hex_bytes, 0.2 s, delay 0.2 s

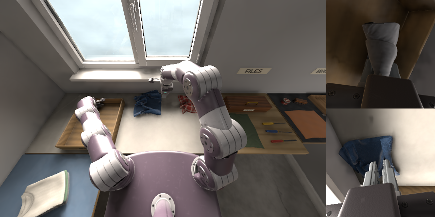R 8 567 510, -7 98 19, -1 19 -98, 13. L -613 792 584, -35 82 45, -20 -53 82, 17. Base. Head 0 55. Camera 1641, 0 82 57, 100 0 0

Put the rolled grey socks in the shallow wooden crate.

801801807800800800DDD7F580080B800800800E33800800800800800
